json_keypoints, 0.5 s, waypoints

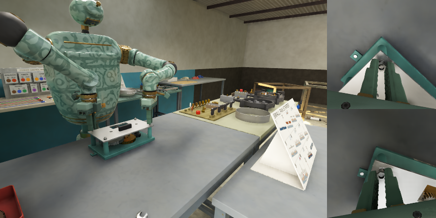R 304 -132 104, 1 0 -100, -51 86 0, 11. L 428 106 104, 0 0 -100, 48 -88 0, 11. Base. Camera 1049 -484 399, -64 72 -26, 74 67 1
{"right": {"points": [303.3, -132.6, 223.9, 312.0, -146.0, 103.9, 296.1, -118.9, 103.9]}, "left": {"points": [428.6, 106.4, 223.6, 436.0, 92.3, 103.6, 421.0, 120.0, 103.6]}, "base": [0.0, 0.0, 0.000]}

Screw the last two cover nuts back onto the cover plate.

{"right": {"points": [302.5, -132.8, 217.1, 302.4, -143.3, 97.1, 304.1, -123.0, 97.1]}, "left": {"points": [428.9, 106.2, 217.2, 427.4, 95.9, 97.2, 429.8, 116.2, 97.1]}, "base": [0.1, 0.0, 0.000]}
